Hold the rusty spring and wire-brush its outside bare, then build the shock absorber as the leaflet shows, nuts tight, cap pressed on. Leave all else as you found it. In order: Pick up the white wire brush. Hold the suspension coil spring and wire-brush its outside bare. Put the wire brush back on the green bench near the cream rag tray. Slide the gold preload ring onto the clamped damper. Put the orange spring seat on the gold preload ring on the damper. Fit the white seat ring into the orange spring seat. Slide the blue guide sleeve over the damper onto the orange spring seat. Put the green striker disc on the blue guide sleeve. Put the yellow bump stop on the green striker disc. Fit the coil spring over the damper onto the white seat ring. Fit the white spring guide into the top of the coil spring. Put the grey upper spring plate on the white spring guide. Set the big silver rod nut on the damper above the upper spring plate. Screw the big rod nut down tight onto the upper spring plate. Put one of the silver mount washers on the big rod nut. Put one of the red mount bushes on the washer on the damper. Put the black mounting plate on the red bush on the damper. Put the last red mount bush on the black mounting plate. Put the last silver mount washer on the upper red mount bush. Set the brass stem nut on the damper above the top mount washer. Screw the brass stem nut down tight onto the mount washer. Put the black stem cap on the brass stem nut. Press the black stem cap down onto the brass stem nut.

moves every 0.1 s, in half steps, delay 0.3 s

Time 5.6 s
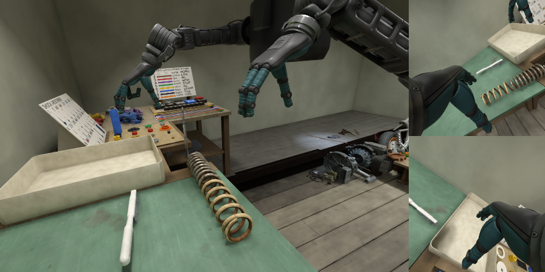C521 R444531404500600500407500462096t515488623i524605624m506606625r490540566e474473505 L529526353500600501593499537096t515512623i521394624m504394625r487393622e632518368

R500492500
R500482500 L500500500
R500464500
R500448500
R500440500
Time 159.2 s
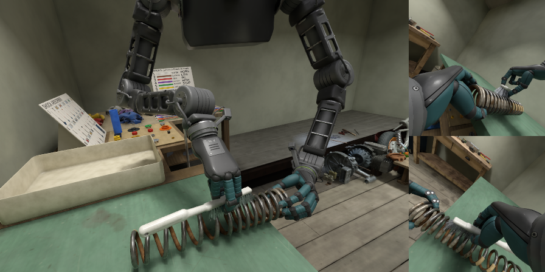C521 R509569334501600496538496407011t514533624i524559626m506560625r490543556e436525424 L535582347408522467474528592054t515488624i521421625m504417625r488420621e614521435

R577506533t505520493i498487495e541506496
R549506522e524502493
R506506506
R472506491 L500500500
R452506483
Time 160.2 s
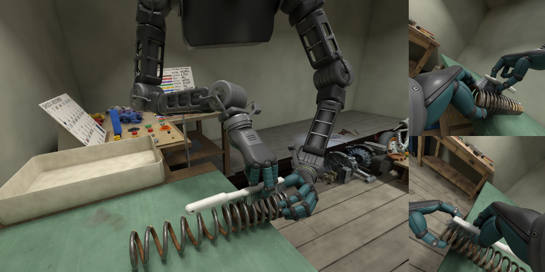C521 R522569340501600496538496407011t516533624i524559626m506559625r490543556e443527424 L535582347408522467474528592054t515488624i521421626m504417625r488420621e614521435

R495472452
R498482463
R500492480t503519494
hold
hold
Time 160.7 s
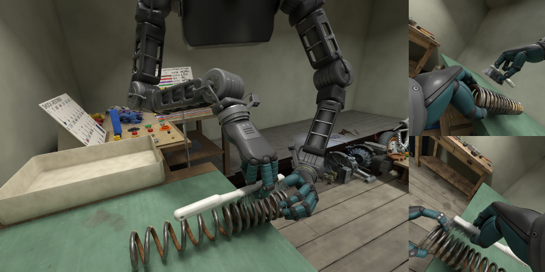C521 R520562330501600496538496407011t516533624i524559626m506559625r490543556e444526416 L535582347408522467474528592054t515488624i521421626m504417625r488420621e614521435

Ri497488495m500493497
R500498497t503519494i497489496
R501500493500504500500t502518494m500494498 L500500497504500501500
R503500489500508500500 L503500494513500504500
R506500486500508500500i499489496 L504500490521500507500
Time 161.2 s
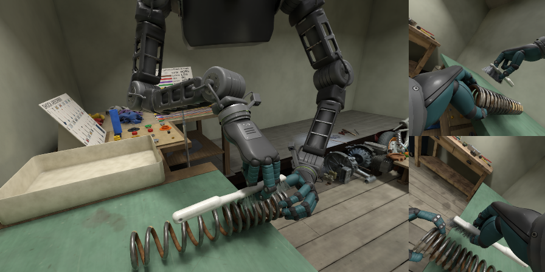C521 R520561330501600496538496407011t516532625i523558625m507558625r490543556e445525416 L535582347408522467474528592054t515488624i521421626m504417625r488420621e614521435

R503498486500506500500t502517494m499494497 L506500489530500513500t499483498i500506499
R503498492500504500500 L506500486537500515500
Rt502516495i498491496 L507500485541500516500
Rm499495497 L507500485538500516500
Rt503518494i498490496m500494497 L506500486534498515500
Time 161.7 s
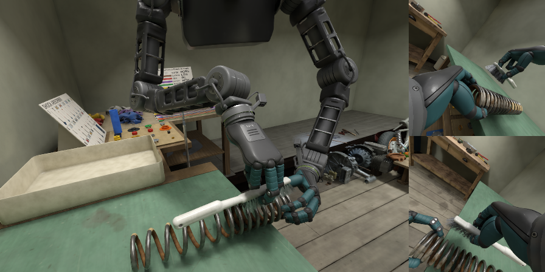C521 R521561326501600496532496405011t516532625i524558625m506559625r490543556e448526414 L536583344406521473473504596054t516488624i521421625m504417625r488420621e618519433

Rt503520493i498489496m500493497 L504498490524500510500
Rt503523491i497487495m500492496 L504498493514500506500
R499500499m499491496 L501500496507500501500
Rt503523492 L501500499
hold
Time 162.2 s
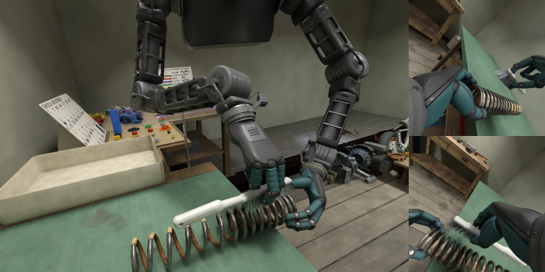C521 R521561327501600496532496405011t516533624i524558625m507559625r490543556e448526414 L537583342404517478474476593054t514488624i521421625m504417625r488420621e622515429

Rt503524491i498486495
R501500501
R504506513t503522492
R507512527
R511524543t502520493i497488495m500492496
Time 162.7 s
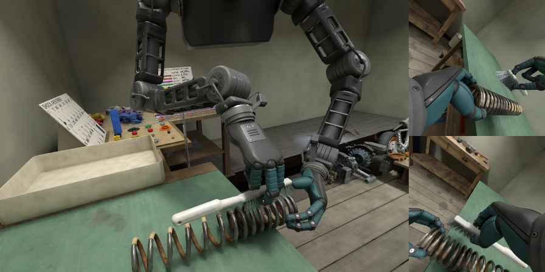C521 R521561327501600496532496405010t516533624i524558625m506559625r490543556e448526414 L537583341404518478474475593054t514488624i521421625m504417625r488420621e622515429

R512530547t502519494i497489496m500493497 Lt502483499i499505500
R510534535
R508528517t502518494
R521516510500502500500m499494497
R538506513t503517494i498490496e523502497
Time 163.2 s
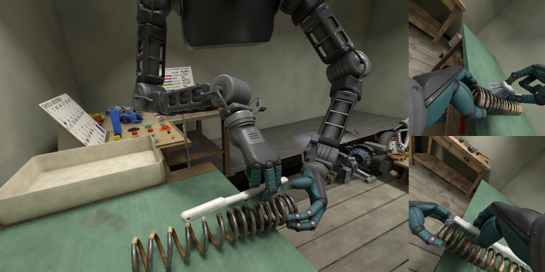C521 R524568336501600496532496405011t516532625i524558625m507559625r490543556e447527422 L537583342404518478474475593054t514488624i521421625m504417625r488420621e622515429

R548504517500500500500e517500486
R542504515t504519494i498489496e509496477
R510504504t504523492i497488495m500491497
R470504493t504525490i497486494m500490496e482498504 Lt503483498
R432504479t504525491e459496509
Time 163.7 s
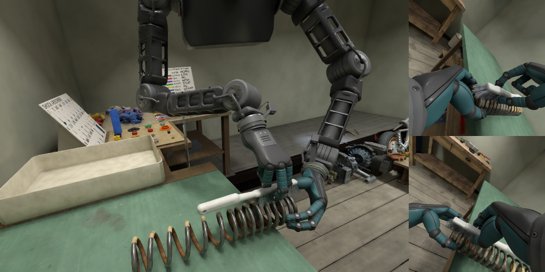C521 R533569339501600496531496405011t515532624i524558625m506559625r490543556e451527420 L537583341404518478474475593054t514488625i521421625m504417625r488420621e622515429

R407504471t503524491m499491496
R396506465t503523491
R394506466
R394506466t502522492i498486495m500492497
R394504466
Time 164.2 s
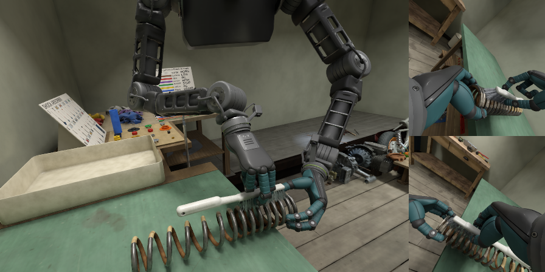C521 R516569334501600496531495405010t516533624i523559625m506559625r490543556e440525421 L537583341404518478474475593054t514488624i521421626m504417625r488420621e622515429

R394504466
R394506466
R394504466
R394504466t501520493i497487495 Lt504483498
R394504466t501519494m499492497
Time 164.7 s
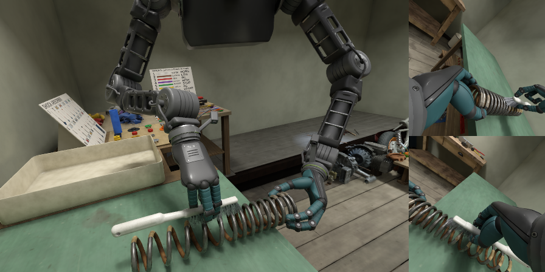C521 R489569325502600496532495405010t516533624i524559626m507559625r490543556e422518420 L537583341404517478474475593054t514488624i521421626m504417625r488420621e622515429

R399504468m499493497
R420504475t501518494i498488495
R446504482
R489504497
R521504507
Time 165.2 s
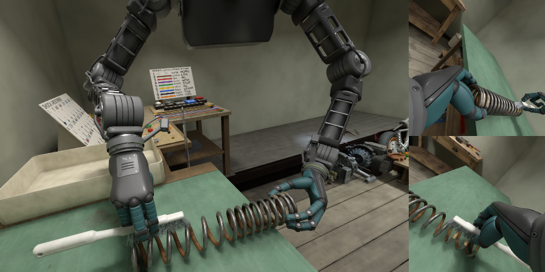C521 R463569317501600496532496405011t516533625i524559626m506559625r490543556e410509419 L537583341404517478474475593054t515488624i521421626m504417625r488420621e622515429

R539504515t502520493
R539504515
R508504506t503521493m500491497
R477504494i497488495m500491496
R456504487
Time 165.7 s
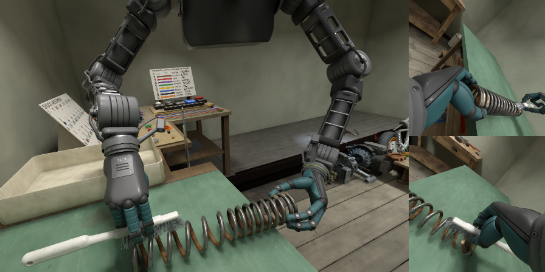C521 R467569318501600496531496405011t515533624i524558625m506559625r490543556e411511419 L537583342404518478474475593054t515488624i521421626m504417625r488420621e622515429

R459504487t503520493
R489504497
R523504509t503522492i498487495
R541504516
R538504513e513510499
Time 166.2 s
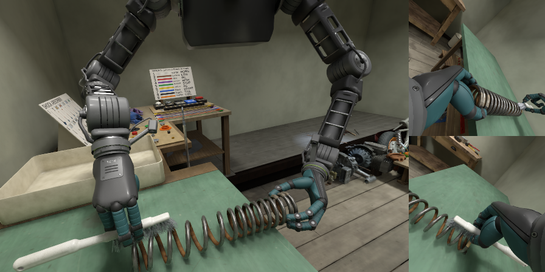C521 R461569316501600496531496405011t515533624i523558625m507559625r490543556e409509419 L537583342404517478474475593054t515488624i521421626m504417625r488420621e622515429

R508504503
R476504493
R458504488
R458502488
R489502497
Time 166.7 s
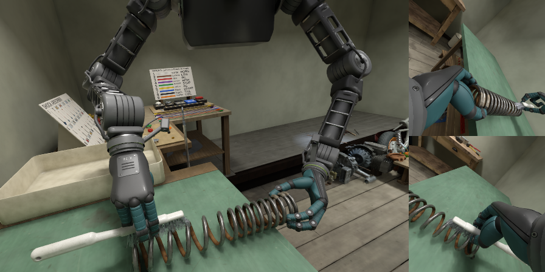C521 R467569318501600496532495405011t516533624i524558625m507559625r490543556e411510419 L537583342404518478474475593054t515488624i521421626m504417625r488420621e622515429

R527504510
R566504522
R592504531
R601506535
R603506536
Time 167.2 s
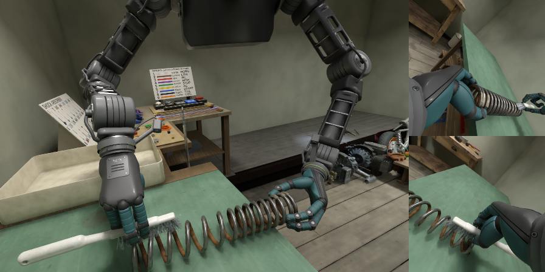C521 R468569318501600496531496405010t515533624i524558625m507559625r490543556e411510419 L537583342404517478474475593054t515488624i521421626m504417625r488420621e622515429

R603504536
R603504536
R604506535
R604506535
R603504536
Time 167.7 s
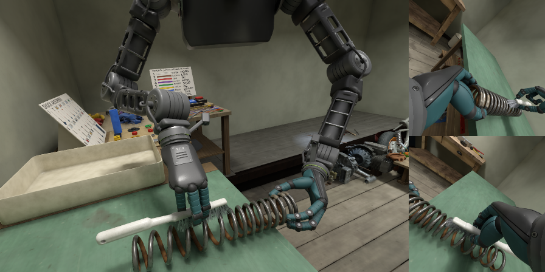C521 R494569327501600496531496405011t515533624i524558625m507559625r490543556e426520420 L537583342404517478474475593054t515488624i521421626m504417625r488420621e622515429

R601504538
R601504535e568516498
R597504534e565512495
R577504528e545506489
R552504519e527502490
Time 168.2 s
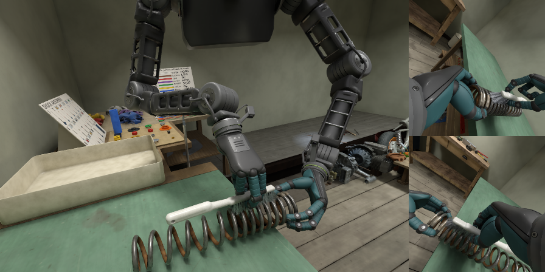C521 R522569336501600496531496405011t515533624i524558625m507559625r490543556e444526421 L537583342404517478474475593054t515488624i521421626m504417625r488420621e622515429

R506504503e503500497
R472504491e487500510
R452504485e474498511
R451502484
R465492487
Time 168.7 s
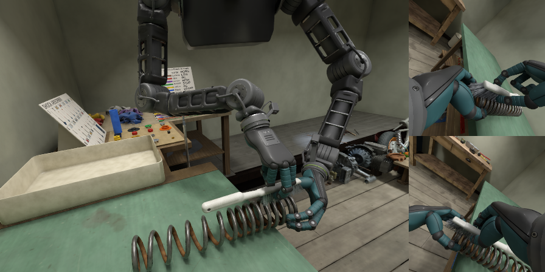C521 R530569339501600496531496405011t516533624i524558625m507559625r490543556e450527420 L537583342404518478474475593054t515488624i521421626m504417625r488420621e622515429

R480478488
R489468472
R491464453
R493472450
R498482463
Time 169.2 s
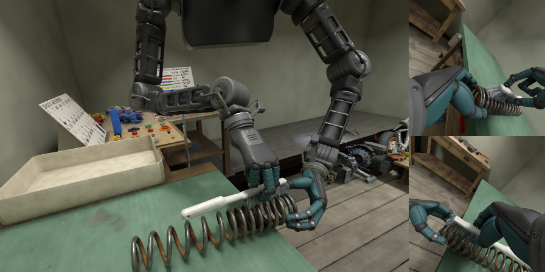C521 R523567336501600496531496405011t516533624i524558625m507559625r490543556e445526420 L537583342404517478474475593054t516488624i521421626m504417625r488420621e622515429

R497492480
hold
hold
hold
R501500493 L500500497504498501500
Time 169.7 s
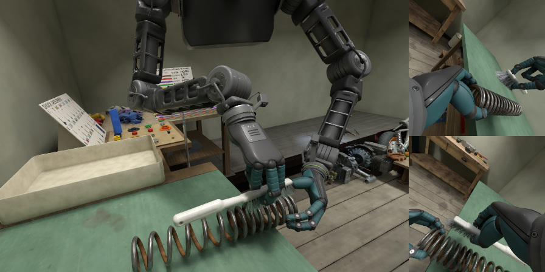C521 R521561327501600496531496405011t516533624i524558625m507559625r490543556e446525413 L537583342404518478474475593054t516488624i521421626m504417625r488420621e622515429

R506500486 L501500496510498504500
R507500482500502500500 L503500492518500507500
R507500485 L503502489527500510500
R504500490 L503502486532500513500t501483498
Rt504522492i498488496 L504502484537502515500
L504504484535502513500
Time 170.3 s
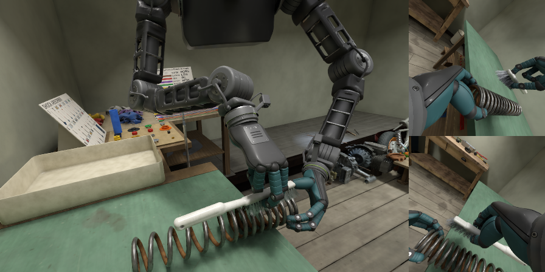C521 R522562324501600496531496405011t516533624i524558625m507559625r490543556e449524411 L537583341403516480476464590054t516488624i521421626m504417625r488420621e624512425

L504502487530500510500t499484498
L501502493520500509500
Rt503520493 L501500496511500506500t498488499i500505500m500507498r501502500
L500500497506502503500t500496500i500502500m500502500r500501500
Lt500501500i500499500m500499500r500499500
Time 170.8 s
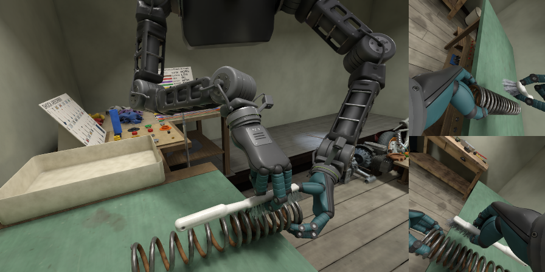C521 R523562323501600496531496405011t516533624i524558626m507559625r490543556e449524411 L538583337402510484482437575054t517487624i521420625m504417625r488420621e625502411

Rt503519493i498489496m499493497 L499498501500500500500t500503500i500497500m500497500r500497500
L499498501t500505500i500495500m500495500r500495500
Ri498490496 Lt499515500i500484500m501485500r501487500
Lt498513500i500483499r501483500
Li500490499m501494500r500489500
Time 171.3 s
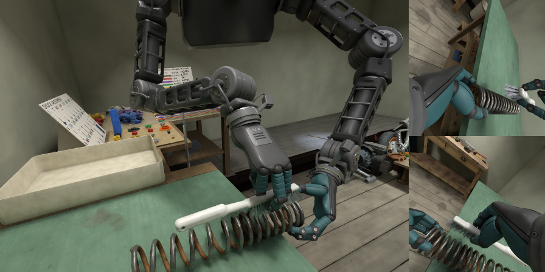C521 R523562323501600496531496405011t516533625i525558626m507559625r490543556e449524411 L539583337402509485483433573059t518489624i521417626m503414625r487417621e625501410

Li500499500
Rt503521493i497488496m499492497 Lr500501500
Rt503521492m499491496 Lt499500500r500501500
hold
Rm499492496
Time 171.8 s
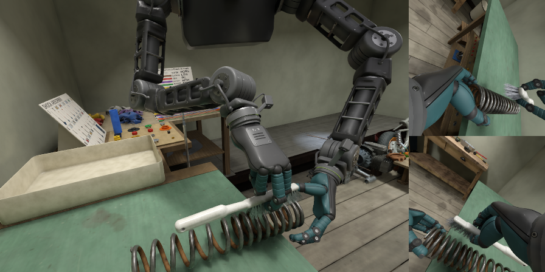C521 R523562323501600496531496405011t516533624i525558625m507559625r490543556e449524411 L539583337402508485483434573086t516503624i521402625m504403626r487402622e625501410

Rt502520493
hold
hold
R509496494500496500500t502519493i498489495m500493497 L514500506
R520492489500488500500 L530500513501500501500t500501500r500499500
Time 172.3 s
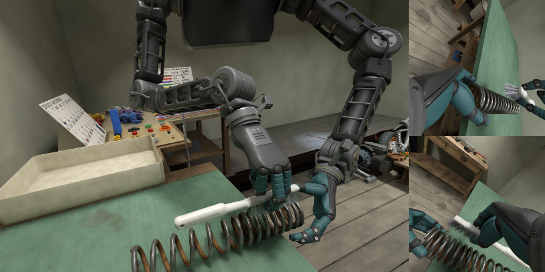C521 R523562323501600496531496405011t516533624i524559626m505559625r490543556e449524411 L539583337402508485483434573085t515503624i521403626m504403626r488403622e625501410

R538488479501478501500 L549502522506496509500
R556484468503468503500t502521493i498488496m500492497 L558504527510490518500
R573478460503458503500t503524491i497487495m500491496e528462417 L544506527515484533500
R583474456503454500500e531446406 L525506526521480544500
R571476456503458500500e539448420 L514506523525476551500
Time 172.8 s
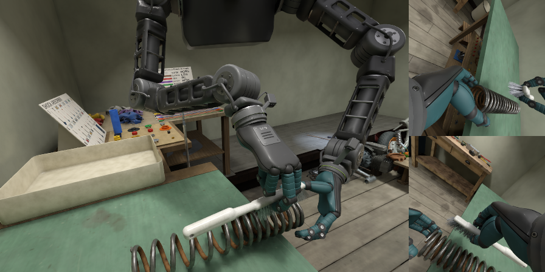C521 R527561321501600497539497408011t516533624i524558625m506559625r490543556e451523406 L544583340402506484484432571086t515504624i521403626m504403626r488402622e629499411

R563480464503464500500t502522492 L511506523526476553500
R545486478501474501500 L511508526528476551500
R527490488500484500500 L508506526526476553500
R510496493500492500500 L505504523526476553500
L505502523528476554500
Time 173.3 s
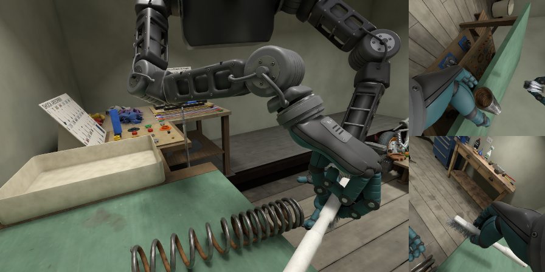C521 R548555309500600500572500431010t516533624i524558625m506559625r490543556e463510384 L553584346413470460505415552086t515504624i521403626m504403626r488402622e628504417

Rt503521492i498488496 L508500520525478554500
L508498517525478554500
L507496516525478554500
L507494516525478554500
Rt502520493m499492496 L507492513523480555500
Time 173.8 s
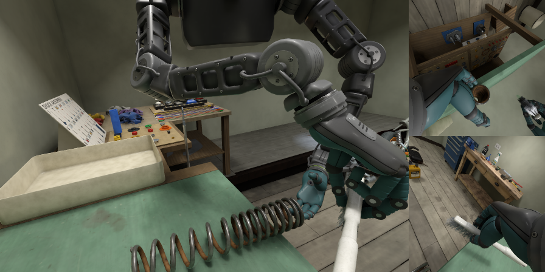C521 R550554308500600500576500435011t516533624i524559625m506559625r490543556e464508383 L556583351447447434539415536086t515504624i521403626m504403626r488402622e625511423

L508490511523480555500
Rt502519493 L508486509523480555500
Ri498489496 L508486509523480555500
L508484506522480557500
L508482503522482557500
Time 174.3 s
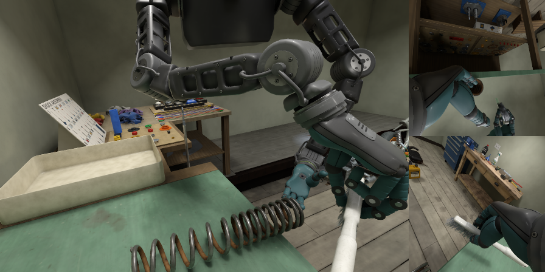C521 R550554308500600500576500435011t516533624i524559626m505559625r490543556e464508383 L560581354490449415572437529086t515504624i521403626m504403626r488402622e624514429

Rt502521493i498488496 L510480502519482557500
L510480502519480557500
L510480502519480557500
L510480502519480557500
Rt502519494i497489496m500493497 L513478499518480555500
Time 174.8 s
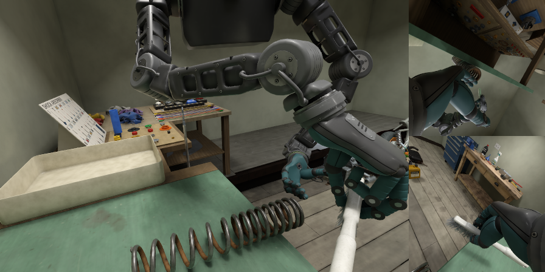C521 R550554308500600500576500435011t516533624i524558626m505559625r490543556e464508383 L564577355528473408590476535086t515504624i521403626m504403626r488402622e626514434

Rt501518494i498490496 L511476497516480557500
Rt501517494m500494497 L511476494515480558500e513494510
L513476493512478558500e513494507
Rt502517495i498491497 L513476493512478558500e510496510
Rt503518494 L513476493512476558500e510496513
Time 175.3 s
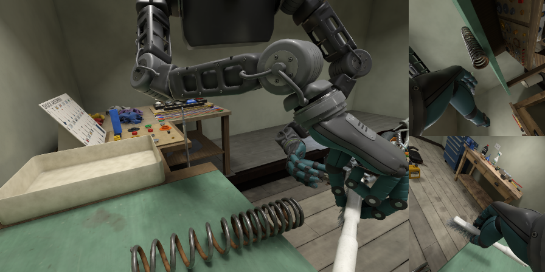C521 R550554308500600500576500435011t515532625i524558626m506559625r490543556e464508383 L568573355549508413586513550086t515504624i521403626m504403626r488402622e629513438

Rt503520493i498491496m500493497 L514476492511476557500e508496511
L516476490508474557500e507496513
L516476490508474557500e506496511
Ri497489496m500492497 L514476489508474557500e507496510
Rt503522492m499491496 L516474490506472555500e507498510
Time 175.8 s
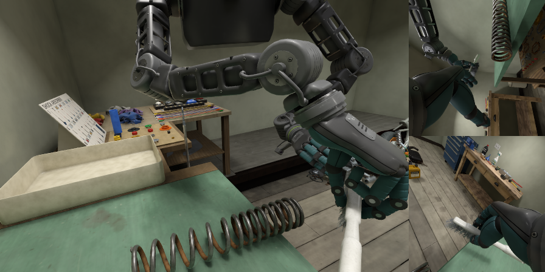C521 R550554308500600500576500435011t515532625i524558625m506559625r490543556e464508383 L572568353551550430552548571086t515504624i521403626m504403626r488402622e633512441

Ri497488496 L516476490506472555500
L517476489508474557500
Rm500491496 L517476489506474558500
L518478490506472555500
L518480490506472555500e511490509
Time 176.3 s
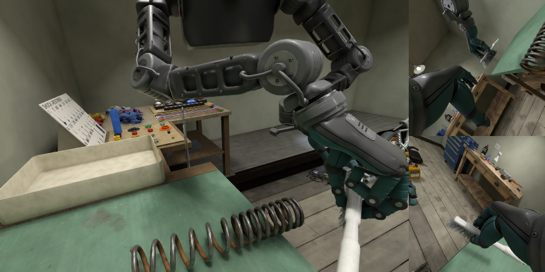C521 R550554308500600500576500435011t515533624i523558625m506559625r490543556e464509383 L575563351532578446502557582086t515504624i521403626m504403626r488402622e635510444

Rt503520493i498489495m500492496 L518480490508472557500e515488507
L520478489508474557500
L518480490506474555500
L517482492506474555500
Rt503523491i498488496m499491496 L517484492505476551500
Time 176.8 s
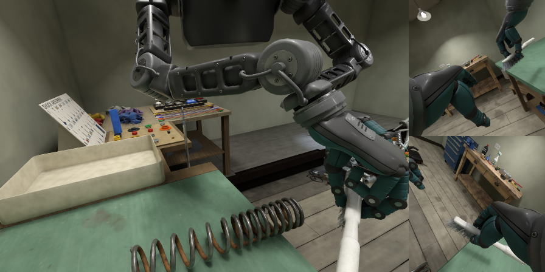C521 R550554308500600500576500435011t515533624i523558625m506559625r490543556e464509383 L579557349499590456453538580086t515504624i521403626m504403626r488402622e639508447

Rt503524491 L514486494505478542500e513488510
Rm499490496 L510490496505484531500
Ri498487495 L507494496503492520500
hold
Rt503521492i498488495m499491496
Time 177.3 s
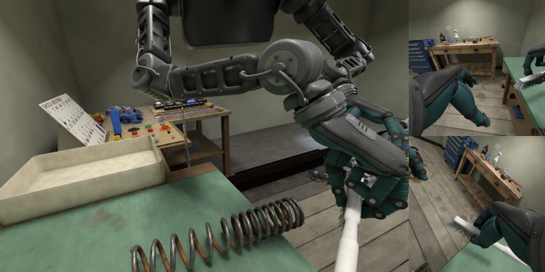C521 R550554308500600500576500435010t515533624i523558625m506559625r490543556e464508383 L582553347467585458426505567086t515504624i521403626m504403626r488402622e642505451

L499500499500500500500
Rt503520493i498489496m500492496
L500500500 B500500499
Rt503521493 B500500493
B500500480
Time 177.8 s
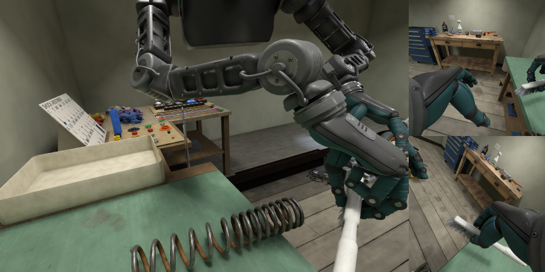C521 R550554308500600500576500435010t515533624i523558625m505559625r490543556e464508383 L582552346463583458425500566086t515504624i521403626m504403626r488402622e642505451

B500500465
B500500452
Rt502519493 B500500442
B500500434
B500500429
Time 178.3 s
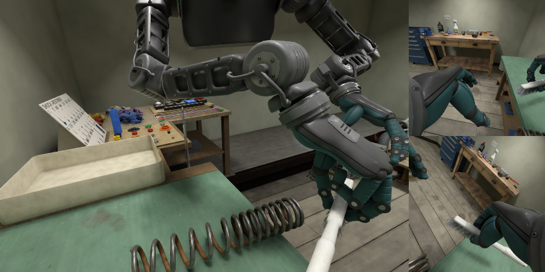C521 R542554307500600500572500431011t516533625i523559625m507559625r490543556e460508386 L576552343461583460428500570086t515504624i521403626m504403626r488402622e641505444

B500500426
B500500427
B500500432
B500500440
B500500450
